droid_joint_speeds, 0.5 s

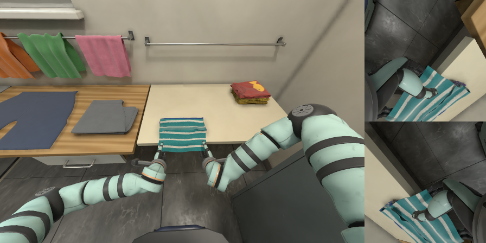R joints 94 43 -122 122 30 -90 -22, 505 -128 748, 99 13 -3, -3 0 -100, 38, tips 13 11 105, 17 63 106, 4 61 105. L joints 46 36 -66 117 22 -95 -74, 506 71 748, 99 -14 -3, 3 0 100, 34, tips 13 -14 105, 18 -61 105, 3 -61 105. Torso joints 161. Base. Head -3 34. Camera 204 -4 1272, 67 -4 -74, -5 -100 1

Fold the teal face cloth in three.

[0.00, 0.00, 0.00, 0.00, 0.01, 0.04, -0.01, 0.76, 0.000, 0.015, 0.000, 0.000, -0.018, 0.000, 0.000, -0.015, 0.000, 0.00, -0.01, 0.01, 0.00, 0.05, -0.02, -0.01, 0.79, 0.000, -0.015, 0.000, 0.000, 0.015, 0.000, 0.000, 0.015, 0.000, 0.000, 0.000, 0.000, 0.000, 0.00, 0.00]
